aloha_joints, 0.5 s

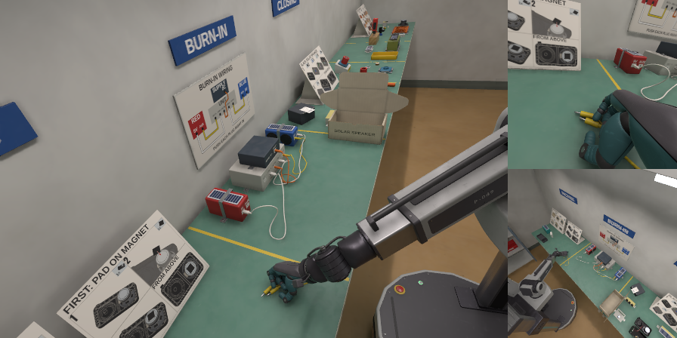R joints -28 65 77 -47 -36 112, 652 246 2, 32 36 -87, 74 -67 0, 6, tips 17 30 104, 18 66 105, 6 36 87, -9 31 78, -18 32 70. Torso joints 702. Base. Camera 494 674 785, 29 -76 -58, -96 -25 -15
[-0.489, 1.142, 0.077, -0.823, -0.630, 1.951, 0.06, 0.017, 0.030, 0.104, 0.018, 0.066, 0.105, 0.006, 0.036, 0.087, -0.009, 0.031, 0.078, -0.018, 0.032, 0.070, 0.702, 0.000, 0.000, 0.000]

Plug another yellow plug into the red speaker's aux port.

[-0.506, 1.131, 0.076, -0.844, -0.635, 1.984, 0.06, 0.017, 0.030, 0.104, 0.018, 0.065, 0.105, 0.006, 0.036, 0.086, -0.009, 0.031, 0.077, -0.018, 0.032, 0.070, 0.702, 0.000, 0.000, 0.000]
